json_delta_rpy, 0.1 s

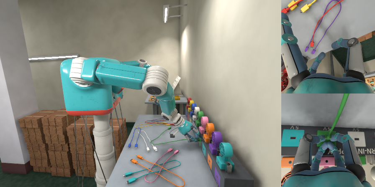R 580 -130 50, 71 -1 -70, 50 70 50, 7, tips 0 -17 120, 15 0 121, 0 4 115, -5 0 116. L 425 306 120, 0 0 -100, -99 -14 0, 26, tips 0 20 111, 96 0 108, 0 -20 111, -96 0 109. Base. Camera 318 -886 465, -6 98 -19, 100 5 -5

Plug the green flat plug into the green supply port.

{"right": {"position": {"x": 2.2, "y": -0.6, "z": 0.5}, "rotation": {"roll": -0.4, "pitch": -3.0, "yaw": -0.2}, "grip": 0.00}}
